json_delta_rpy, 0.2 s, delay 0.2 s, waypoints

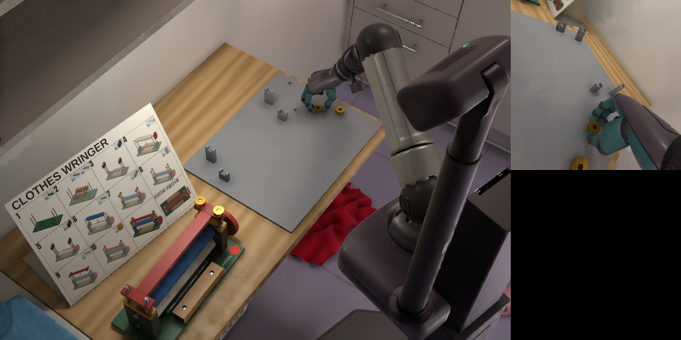R 598 -201 25, 0 0 -100, 66 75 0, 16, tips 16 31 124, 23 62 125, 6 63 125, -10 41 62, -21 40 55. Base. Camera -411 837 1534, 49 -39 -78, -62 -78 0

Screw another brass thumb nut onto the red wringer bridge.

{"arm": {"position": {"x": -3.0, "y": 7.4, "z": 58.8}, "grip": 0.01, "thumb": {"thumb_x": -0.1, "thumb_y": 18.7, "thumb_z": -6.9}, "index": {"index_x": -1.2, "index_y": -9.0, "index_z": -2.8}, "middle": {"middle_x": 0.5, "middle_y": -11.9, "middle_z": -4.9}, "ring": {"ring_x": 0.1, "ring_y": 0.9, "ring_z": -4.7}, "little": {"little_x": -0.2, "little_y": 0.8, "little_z": -2.7}}, "base": {"forward": 0.0, "left": 0.2, "turn_left": 0.0}}
